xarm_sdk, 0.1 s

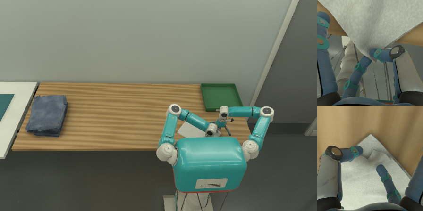R 404 -196 44, 0 -1 -100, -77 63 -1, 34, tips 0 -24 123, 96 0 108, 0 24 123, -96 0 108. L 248 -64 31, 0 0 -100, 78 -63 0, 0, tips 0 8 119, 76 0 122, 0 -5 118, -75 0 122. Base. Camera -883 439 1643, 70 -8 -71, -7 -100 4
right.set_servo_cartesian([404.4, -195.6, 43.6, -179.4, -0.5, -129.4])
right.set_gripper_position(231)
right.move_thumb(0.0, -23.9, 123.0)
right.move_index(95.9, 0.0, 108.2)
right.move_middle(0.0, 23.8, 123.3)
right.move_ring(-96.1, 0.0, 108.2)
left.set_servo_cartesian([247.5, -64.0, 30.8, 180.0, -0.1, 51.0])
left.set_gripper_position(0)
left.move_thumb(0.0, 8.0, 119.2)
left.move_index(75.7, 0.0, 121.5)
left.move_middle(0.0, -5.1, 118.3)
left.move_ring(-75.3, 0.0, 121.7)
base.move(0.0, 0.0, 0.0)

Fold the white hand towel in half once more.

right.set_servo_cartesian([403.7, -191.5, 34.2, -178.3, -0.5, -129.4])
right.set_gripper_position(97)
right.move_thumb(0.0, -17.5, 120.4)
right.move_index(95.6, 0.0, 108.9)
right.move_middle(0.0, 12.7, 119.2)
right.move_ring(-95.1, 0.0, 109.7)
left.set_servo_cartesian([247.6, -64.0, 31.1, 180.0, -0.1, 50.9])
left.move_thumb(0.0, -13.8, 101.6)
left.move_index(75.8, 0.0, 121.5)
left.move_middle(0.0, 25.3, 88.3)
left.move_ring(-75.4, 0.0, 121.6)
base.move(-0.1, 0.0, 0.0)
